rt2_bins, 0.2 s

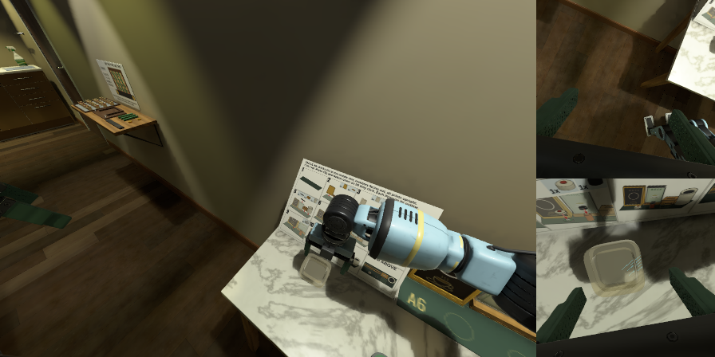R 483 -125 84, 0 1 -100, -41 -91 0, 101. L 343 421 393, 39 -15 -91, -34 -94 0, 110. Base. Camera 165 10 633, 78 9 -62, 12 -99 0

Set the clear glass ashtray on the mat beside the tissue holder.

0 131 136 111 129 128 120 22 128 128 128 128 128 128 0 128 128 128
